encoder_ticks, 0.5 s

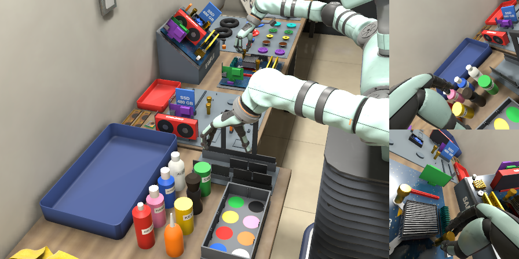R joints 63 77 -43 61 138 -80 -33, 604 -461 66, 0 0 -100, 68 73 0, 14, tips 13 24 104, 20 49 106, 5 52 105. L joints 70 129 -47 123 -90 66 -173, 426 407 233, -6 0 -100, -100 0 6, 81, tips 13 10 103, 18 -89 104, 3 -90 105. Torso joints 158. Base. Camera 215 1151 841, 30 -76 -58, -94 -34 -4
2761,2928,1561,2737,3617,1134,1671,14,13,24,104,20,49,106,5,52,105,2844,3511,1518,3446,1025,2802,82,81,13,10,103,18,-89,104,3,-90,105,158,0,0,2048

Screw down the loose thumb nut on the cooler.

2810,3050,1382,3071,3032,1350,2734,0,15,42,99,18,42,103,4,43,102,2842,3509,1519,3445,1022,2802,84,81,13,10,103,18,-89,104,3,-90,105,158,0,0,2049
